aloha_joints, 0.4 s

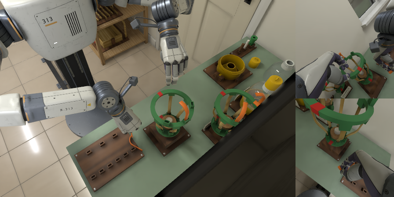R joints 97 21 -108 99 79 -57 81, 513 34 81, -36 20 -91, 93 14 -33, 0, tips 15 39 124, 24 52 126, 6 53 125, -10 43 55, -22 42 50. L joints 64 58 -45 125 60 -68 33, 545 179 270, 32 -13 -94, -83 43 -34, 17, tips 15 -31 125, 24 -63 125, 7 -63 125, -10 -40 66, -21 -39 60. Torso joints 636. Base. Camera 836 -132 812, -43 32 -85, 60 80 0
[1.125, 1.015, -0.787, 2.177, 1.040, -1.192, 0.568, 0.18, 0.015, -0.031, 0.125, 0.024, -0.063, 0.125, 0.007, -0.063, 0.125, -0.010, -0.040, 0.066, -0.021, -0.039, 0.060, 1.685, 0.363, -1.878, 1.721, 1.385, -0.996, 1.411, 0.00, 0.015, 0.039, 0.124, 0.024, 0.052, 0.126, 0.006, 0.053, 0.125, -0.010, 0.043, 0.055, -0.022, 0.042, 0.050, 0.636, 0.000, 0.000, 0.000]

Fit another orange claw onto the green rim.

[1.076, 1.044, -0.819, 2.263, 0.979, -1.050, 0.348, 0.18, 0.015, -0.030, 0.125, 0.024, -0.063, 0.126, 0.007, -0.063, 0.125, -0.010, -0.040, 0.066, -0.021, -0.039, 0.060, 1.645, 0.432, -1.795, 1.625, 1.689, -1.082, 1.315, 0.00, 0.020, 0.079, 0.100, 0.017, 0.029, 0.114, 0.005, 0.033, 0.113, -0.010, 0.043, 0.055, -0.021, 0.041, 0.051, 0.634, 0.000, 0.000, 0.000]
